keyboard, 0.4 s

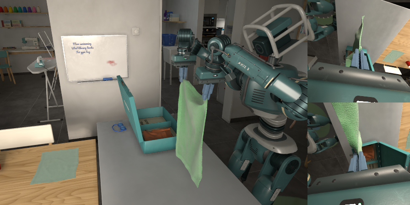R 142 287 1055, -1 100 0, -97 -1 -25, 4. L 203 288 809, -7 96 26, -97 0 -26, 3. Base. Camera 1550, 0 36 93, 100 0 0

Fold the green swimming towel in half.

R> r19 x2 L> r19 x1
